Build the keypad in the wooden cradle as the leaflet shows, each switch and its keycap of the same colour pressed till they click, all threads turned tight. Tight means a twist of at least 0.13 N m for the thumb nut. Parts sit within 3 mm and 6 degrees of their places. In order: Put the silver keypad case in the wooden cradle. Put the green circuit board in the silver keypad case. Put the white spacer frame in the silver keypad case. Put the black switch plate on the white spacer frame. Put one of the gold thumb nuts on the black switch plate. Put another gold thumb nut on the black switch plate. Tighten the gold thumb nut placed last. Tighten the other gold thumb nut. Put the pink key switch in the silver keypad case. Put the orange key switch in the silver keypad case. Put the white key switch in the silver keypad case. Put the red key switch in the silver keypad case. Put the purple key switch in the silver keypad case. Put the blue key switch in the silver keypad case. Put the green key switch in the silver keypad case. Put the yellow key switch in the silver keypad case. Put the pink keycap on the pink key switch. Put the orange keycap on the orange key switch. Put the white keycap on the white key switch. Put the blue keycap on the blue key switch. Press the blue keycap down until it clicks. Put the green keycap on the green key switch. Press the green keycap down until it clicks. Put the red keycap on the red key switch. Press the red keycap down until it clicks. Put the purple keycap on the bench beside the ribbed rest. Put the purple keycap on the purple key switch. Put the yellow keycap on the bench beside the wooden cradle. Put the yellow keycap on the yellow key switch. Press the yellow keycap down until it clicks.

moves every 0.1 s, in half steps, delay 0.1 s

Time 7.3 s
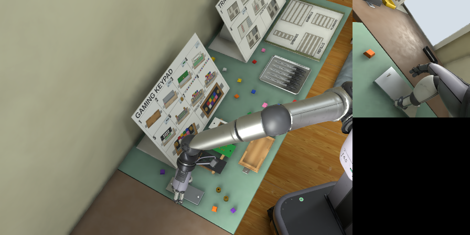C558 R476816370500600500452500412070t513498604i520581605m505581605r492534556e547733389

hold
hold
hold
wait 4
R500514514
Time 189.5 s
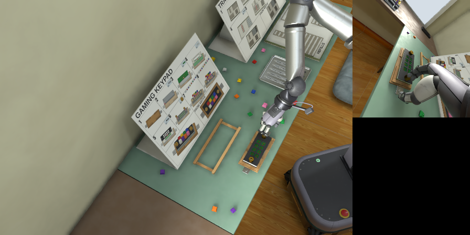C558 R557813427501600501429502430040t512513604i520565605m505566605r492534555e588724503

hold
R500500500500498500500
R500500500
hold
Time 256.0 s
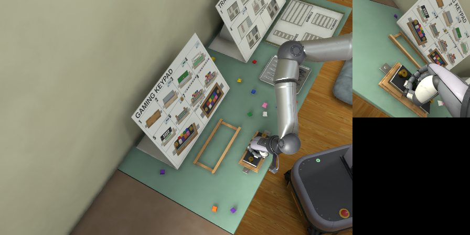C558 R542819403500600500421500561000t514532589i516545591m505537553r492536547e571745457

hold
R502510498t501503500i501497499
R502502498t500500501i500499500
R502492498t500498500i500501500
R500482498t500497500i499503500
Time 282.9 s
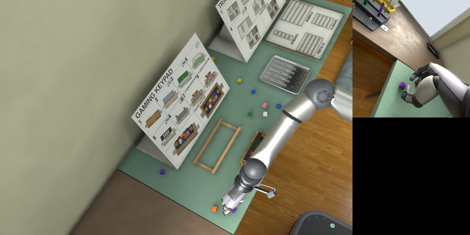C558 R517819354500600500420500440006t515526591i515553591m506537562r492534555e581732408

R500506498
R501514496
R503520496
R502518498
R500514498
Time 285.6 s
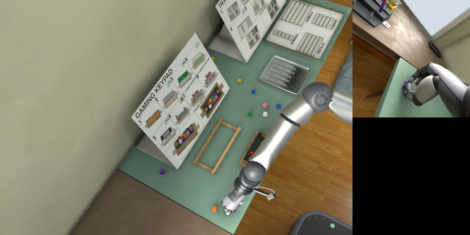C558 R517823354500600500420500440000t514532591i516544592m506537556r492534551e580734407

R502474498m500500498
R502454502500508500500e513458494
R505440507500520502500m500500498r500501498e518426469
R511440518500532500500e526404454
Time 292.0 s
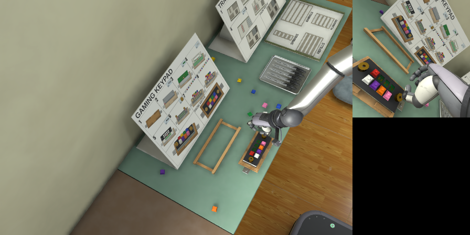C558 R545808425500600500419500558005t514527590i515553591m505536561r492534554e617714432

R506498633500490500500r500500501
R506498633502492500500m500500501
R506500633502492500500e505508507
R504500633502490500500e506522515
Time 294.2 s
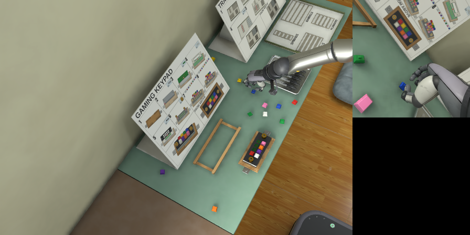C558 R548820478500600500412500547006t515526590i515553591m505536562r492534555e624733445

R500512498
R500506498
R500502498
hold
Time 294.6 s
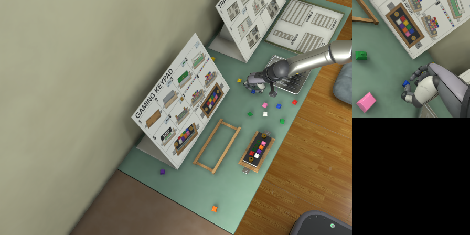C558 R548823478500600500412500548006t515526590i515553591m505536562r492534555e623733445

hold
hold
Rt500504500i500496500
hold
Ri500496500
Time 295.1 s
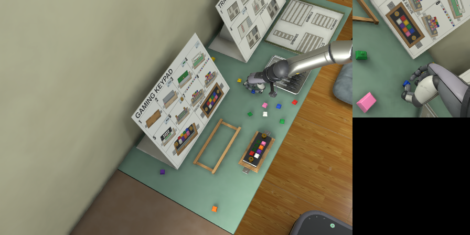C558 R548823478500600500412500547002t515528590i515550591m505536562r492534555e623734445

Rt500503500i501496500
Ri501496500
Rt500503500i501495500
Rt500503500i500496500
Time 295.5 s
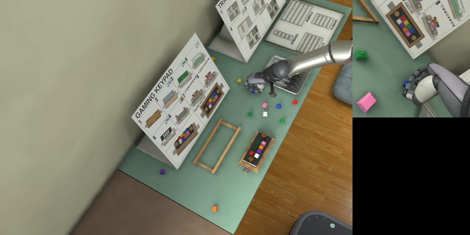C558 R548823478500600500412500547000t515531590i516546591m505536562r492534555e623734445

Rt500503500i500496500
Rt500499500i500499500
Rt500502498i500497498m500500499r500500499
Rt500505497i501495496m500500497r500500497
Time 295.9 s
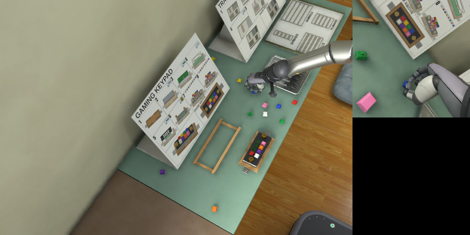C558 R548823478500600500412500547000t515532591i516544592m505536562r492534555e623733445

hold
Rt501507497i501494497m500500497
Rm500500497r500500498
R501490496r500500498
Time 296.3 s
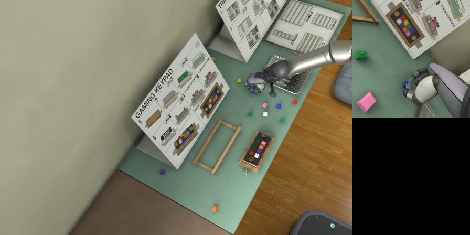C558 R548823478500600500412500547000t515532591i516544592m505536558r492534552e623734445

R501474496i501494496m500500497r500500498
R500452490e515472494
R498428475500502500500m500500497r500500498e518452487
R497426447e507430473
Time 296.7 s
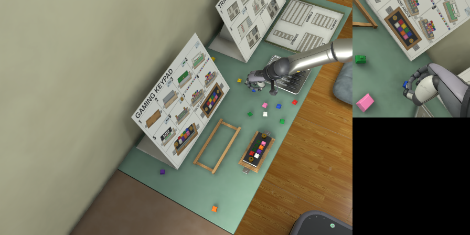C558 R548816476500600500412500548000t514532591i516544592m505536555r492534550e626729444

R496442416500504500500e480410450
R498466392m500501499r500501498e460410436
R499486378498504498500e476438451
R499496374498504498500
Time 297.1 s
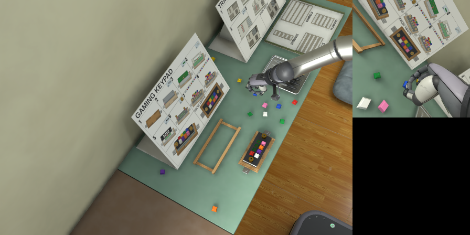C558 R547808460500600501413500549000t515532591i516544592m505537553r492535548e621715435

R499498374498504500500
R497498376500504502500m500501499r500501499
R495498373500504502500
R495500377500504500500
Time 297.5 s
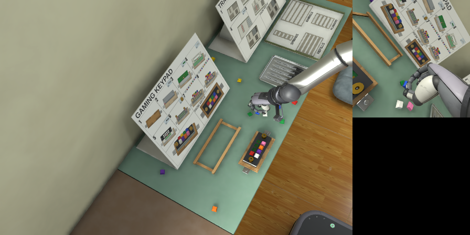C558 R547808438500600500414500551000t514532591i516544592m505538553r492536547e622714434

R495502386
R496510404500502500500e462506487
R497522424e464516496
R498528451
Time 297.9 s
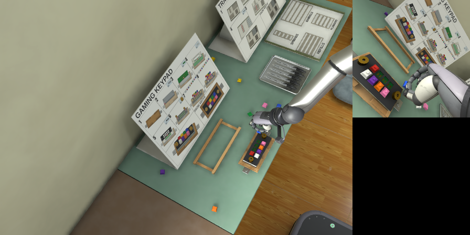C558 R546810420500600500415500553000t514532591i516544592m505538552r492536547e615714431

R498528473
R500520490
hold
hold
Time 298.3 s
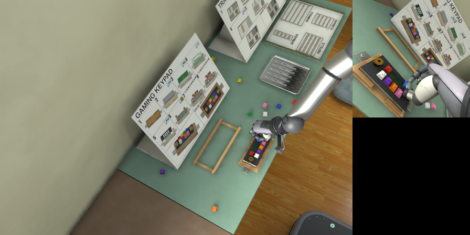C558 R546814417500600500415500553000t514532591i516544592m505538552r492536547e612717432

R500500498
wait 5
R498500498500512500500
R498504498500524500500
R498508498500522500500
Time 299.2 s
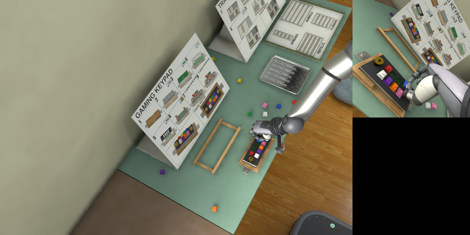C558 R546815417500600500417500556000t514532591i516544592m505538552r492536547e611718431

R498510498
R500508500
R500506500
R500504498
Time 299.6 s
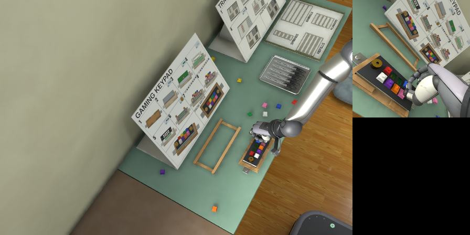C558 R545816417500600500422500562000t515532591i516544592m505538552r492536547e609719431

R500504498
hold
hold
hold
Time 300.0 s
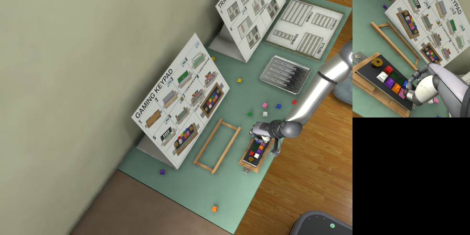C558 R546817417500600500422500562000t514532591i516544592m505538552r492536547e609719431

R500502498
R500506498
R500510498
R500512498
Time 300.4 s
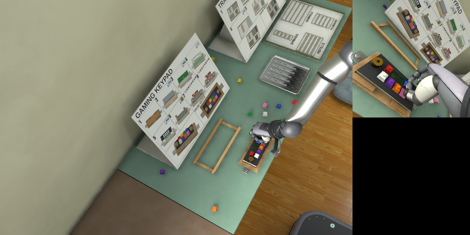C558 R546818417500600500422500562000t514532590i516544592m505538552r492536547e608720431

R500516498
R500516498
R500516500
hold
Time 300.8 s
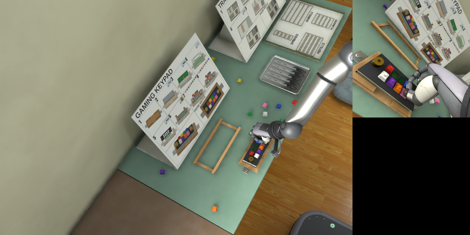C558 R545818417499600500422499562000t514532589i516545591m505538552r492536547e608720431

hold
R500508498t501504499i501495498
R500500498t500501499i500498499
R500490498t500499500i500501500
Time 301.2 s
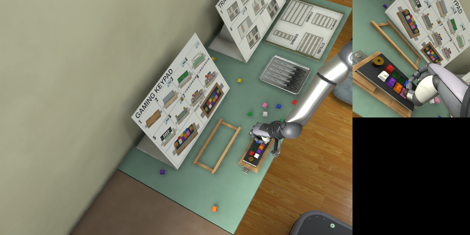C558 R545818417500600500422500562000t514532590i516545591m505538552r492536547e608720431

R500480498t500498500i500502500
R500464502500502500500t500496500i500504500
R498454510500506500500t500495500i499507500m500499502r500499502
R495452542500516500500m500499506r500499504e528476501
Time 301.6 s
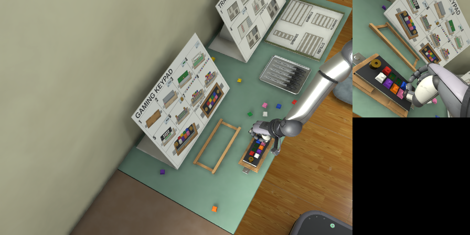C558 R545815418500600500422500563001t514529589i516547591m505538552r492536547e609718431

R489458575500526500500t500498501m500498506r500500505e529486507
R486472607500534500500m500499506r500499505e522500512
R483488621500536500500i500501500m500500504r500499504e510512514
R485506621502536500500r500499503e497522516
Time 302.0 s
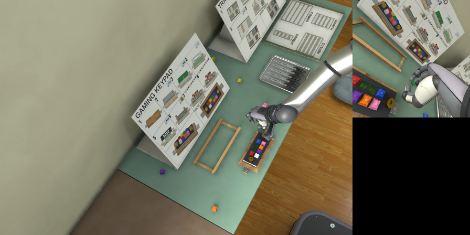C558 R543808435500600499435500576005t514526590i515553591m505536560r492534553e615715432

R485522609502534500500m500500502r500500502e485532516
R490540580502528498500
R494550548500520500500m500500501r500500501
R499546520
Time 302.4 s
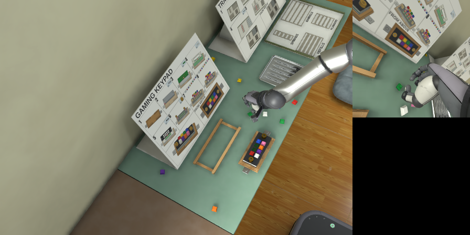C558 R541814450500600499449501586006t514526590i515553591m505536562r492534555e611721434

R499534506
R500518498502500500500
hold
hold
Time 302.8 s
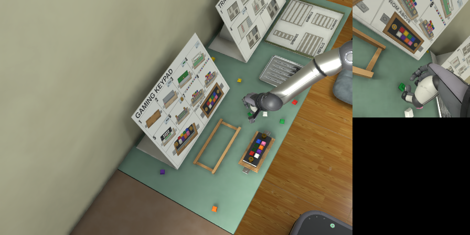C558 R541819451500600500451500587006t514526590i515553591m505536562r492534555e609724435

hold
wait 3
R501506496
R503512496500502500500
R503518496
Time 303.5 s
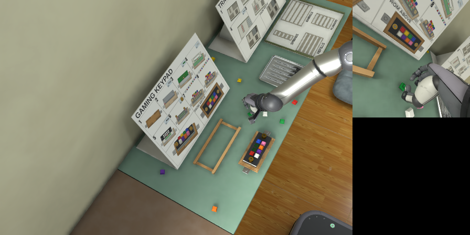C558 R541820451500600500451500587006t514526590i515553591m505536562r492534555e609724435

R502518498
R500514498
hold
hold
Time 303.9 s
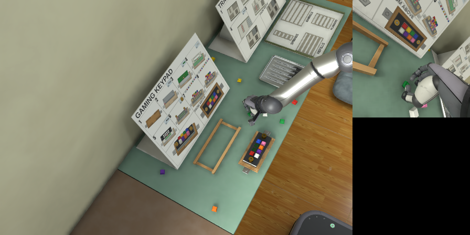C558 R542823451500600500452500587006t514526590i515553591m505536562r492534555e608726435

R501500496
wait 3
Rt500504500i500496500
hold
Rt500504500i500495500
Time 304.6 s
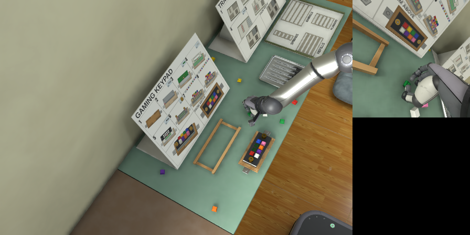C558 R542823451500600500451500587003t514528590i515551591m505536562r492534555e608727435

Ri500495500
Rt500502500i500495500
Rt500503500i500495500
Rt500503500i500496500
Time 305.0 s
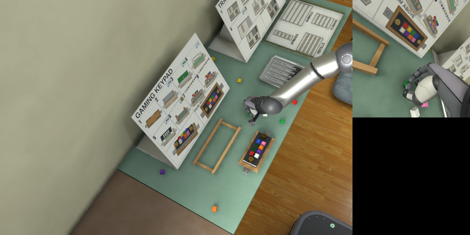C558 R542823451500600500451500587000t514531591i516546592m505536562r492534555e608727435

Rt500504500
Rt501501499i501498499
Rt501503497i501496497m500500499r500500499
Rt501505496i501494495m500500497r500500497
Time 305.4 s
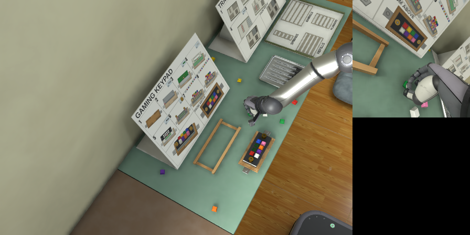C558 R542823451500600500451500587000t514532591i516544592m505536562r492534555e608727435

Ri501494496
Rt501507497m500500497
Rm500500497r500500498
Rr500500498
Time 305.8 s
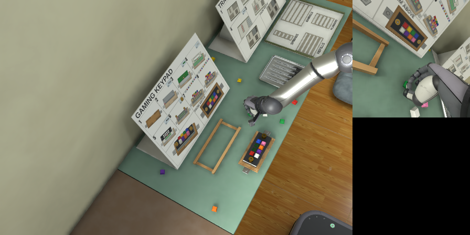C558 R542823451500600500452500587000t514532590i516544592m505536559r492534553e608727435

Rt501506497m500500497r500500498
hold
Rm500500498r500500498
R500496498
R500482498500498500500m500501498r500501498
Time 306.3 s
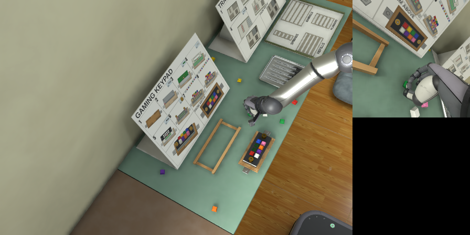C558 R542823451500600500451500587000t514532591i516544592m505537555r492534549e608727435

R501464496500494500500
R501440484500484500500
R502424466500474500500r500501499
R504432432500466500500
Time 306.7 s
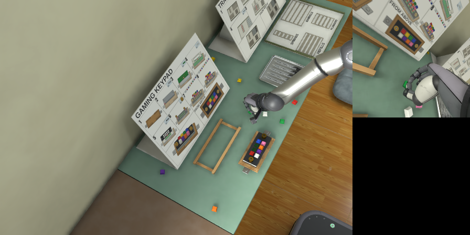C558 R542814449500600500445500583000t514532591i516544592m505537553r492535548e612721434

R504452403500462500500
R504476383500460500500e509476485
R505492379500460500500e498484487
R505502385500462500500e490492488
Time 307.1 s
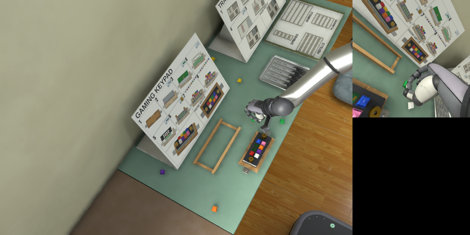C558 R542809433500600500429500570000t514532591i516544592m505537553r492536547e615716432

R506506395500464500500e482496487
R504516416500474500500e477506490
R503524438500484500500
R502528464
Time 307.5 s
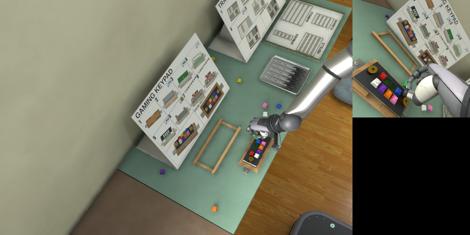C558 R543811415500600500416500554000t514532591i516544592m505537553r492536547e611715430

R499526484498496500500
R499516494
hold
hold
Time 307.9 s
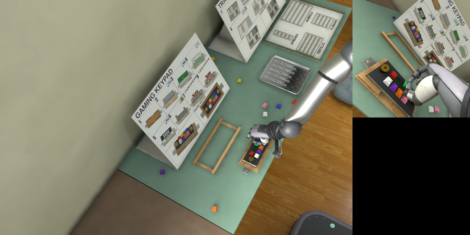C558 R543814413500600500415500553000t514532591i516544592m505537553r492536547e609718430

hold
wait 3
R500502498502514500500
R500504500502524500500
R500508498500522500500
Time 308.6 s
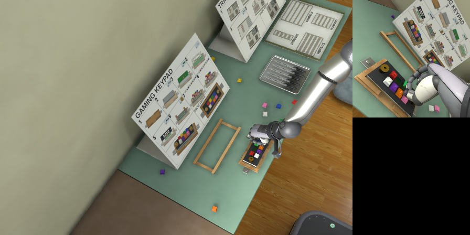C558 R543815413500600500418500558000t514532591i516544592m505537553r492536547e607718429

R500510498
R500508498
R500506498
R500506498
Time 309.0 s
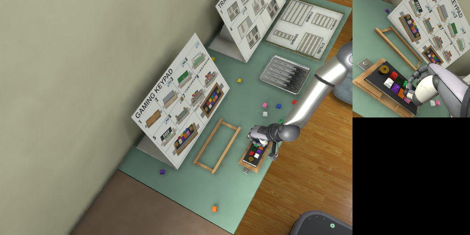C558 R543816413500600499422500562000t514532591i516544592m505537553r492536547e606719429

hold
hold
R500500498
hold
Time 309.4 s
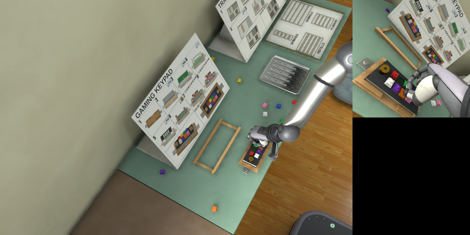C558 R543817413500600500422500562000t514532591i516544592m505537553r492536547e606720429

hold
R500502498
R500506498
R500510498
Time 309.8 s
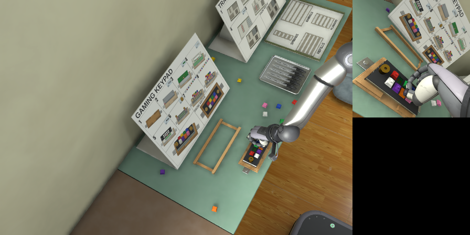C558 R543818413500600500422500562000t514532591i516544592m505537553r492536547e605720429

R500512498
R500514498
R500518498
R500516500500500498500
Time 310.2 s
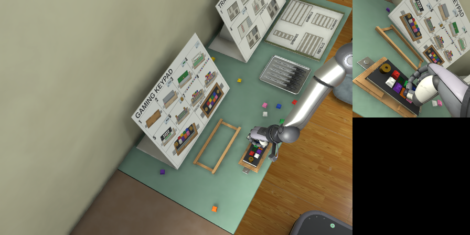C558 R543818413499600500421500562000t514532589i516545591m505537553r492536547e605721429

hold
hold
R500514498
Re483490479
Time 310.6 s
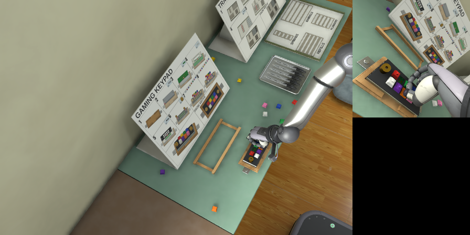C558 R543818413500600500422500562000t514532589i516545591m505537553r492536547e605721429

Re470470452
Re461458430
Re459460420
Re460466414
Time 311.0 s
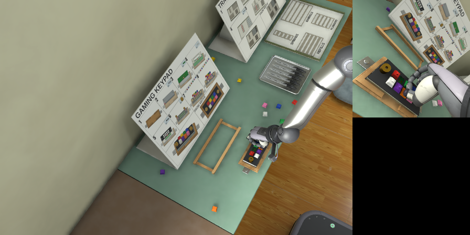C558 R543818413500600500422500562000t514532589i516545591m505537553r492536547e600713419

Rt501505499i501494498e462474414
R500508498t500502499i500498499e471482430
R500502498t500499500i500501500e484486453
R500494498t500498500i500502500e495486469
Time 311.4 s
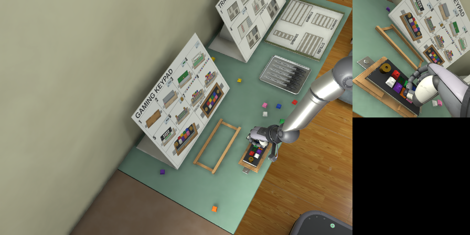C558 R543818413500600500422500562000t514532589i516545591m505537553r492536547e596709408

R500482500t500496500i500503500
R500466502t500495500i499505500
R501454506t500497501i499506501m500499504r500499503
R499452532500496500500t500498501m500500505r500498505
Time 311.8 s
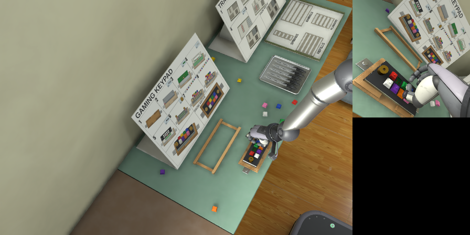C558 R543814414500600500421500562003t514528589i516550591m505537554r492536548e597704402

R492456568500492500500m500500505r500498506
R487470601500488500500m500500505r500499505
R487484622500488500500i499501500m500499504
R488494630500486500500
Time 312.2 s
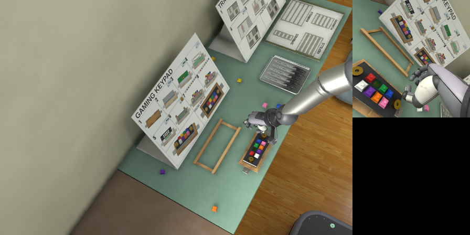C558 R541808426500600500418500558005t514527590i515552592m505537560r492534554e601702404

R488498630502486500500r500500501
R488500630502484500500
R488500630502486500500
R488498632500486500500m500501501
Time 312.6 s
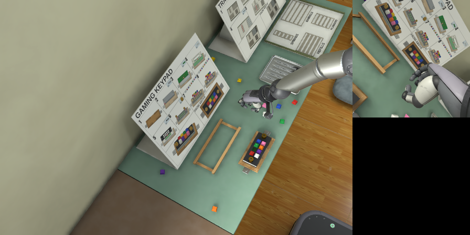C558 R539808452500600500413501549005t514527590i515553592m505536562r492534555e604709418

R486498631500486500500
R486498629502484500500
R486500629502486502500
R487506622502486502500
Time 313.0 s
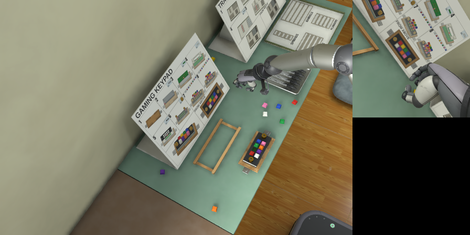C558 R537808473501600499409501542006t514527590i515553592m505537563r492534555e603717425

R489518612502488502500
R492534584502492500500
R495546554502496500500
R498546526
